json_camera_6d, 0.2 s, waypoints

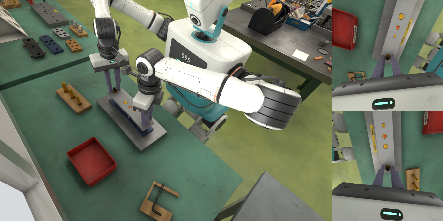R -223 -97 749, -12 63 76, -86 32 -40, 22. L -73 37 661, -12 64 76, 34 -69 63, 22. Base. Camera 647, 12 -64 -76
{"right": {"position": [-0.223, -0.097, 0.749], "rotation": [0.494, 0.705, -0.508, -0.861, 0.315, -0.399], "gripper": 0.022}, "left": {"position": [-0.073, 0.037, 0.661], "rotation": [-0.931, -0.339, 0.133, 0.343, -0.693, 0.634], "gripper": 0.022}, "base": [0.000, 0.000, 0.000]}

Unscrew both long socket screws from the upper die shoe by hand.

{"right": {"position": [-0.223, -0.097, 0.749], "rotation": [0.015, 0.770, -0.638, -0.993, -0.066, -0.102], "gripper": 0.022}, "left": {"position": [-0.073, 0.037, 0.661], "rotation": [-0.648, -0.633, 0.423, 0.751, -0.443, 0.489], "gripper": 0.022}, "base": [0.000, 0.000, 0.000]}
